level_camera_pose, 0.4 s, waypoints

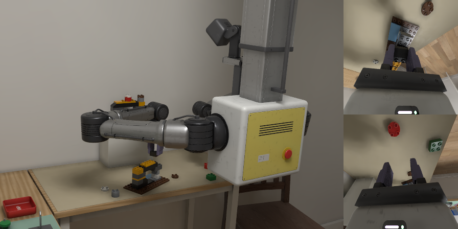R 161 620 1892, 0 100 -1, 52 0 -85, 44. L -39 603 1756, 0 100 0, 89 0 -46, 30. Base. Camera 734, 1 24 97, 100 -5 0
R540655723500600499552500415044 L490651689500600500589500454030 B500500500

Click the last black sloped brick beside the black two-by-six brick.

R551668731500600499545500411044 L494657690500600501582500442001
